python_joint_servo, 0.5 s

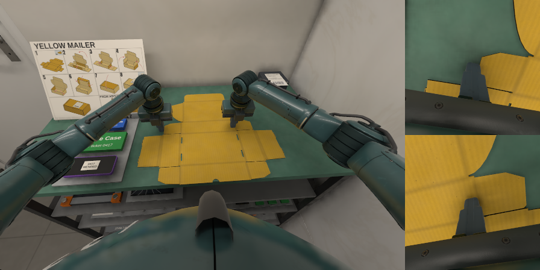R joints 68 16 -70 64 59 -84 37, 598 -97 796, 17 2 -98, 12 -99 0, 0. L joints 55 28 -53 80 49 -94 46, 562 194 794, 17 3 -99, 14 -99 -1, 0. Torso joints 331. Base. Head 3 47. Camera 107 4 1258, 68 3 -74, 5 -100 0
right.servo_j([1.185, 0.279, -1.226, 1.114, 1.036, -1.463, 0.649])
right.gripper.move(0.000)
left.servo_j([0.957, 0.491, -0.929, 1.402, 0.853, -1.639, 0.801])
left.gripper.move(0.000)
torso.move(0.331)
base.move(0.000, 0.000, 0.000)
head.move(0.050, 0.829)

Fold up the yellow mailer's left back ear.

right.servo_j([1.177, 0.277, -1.229, 1.104, 1.038, -1.458, 0.645])
left.servo_j([0.982, 0.474, -0.924, 1.406, 0.861, -1.673, 0.813])
torso.move(0.330)
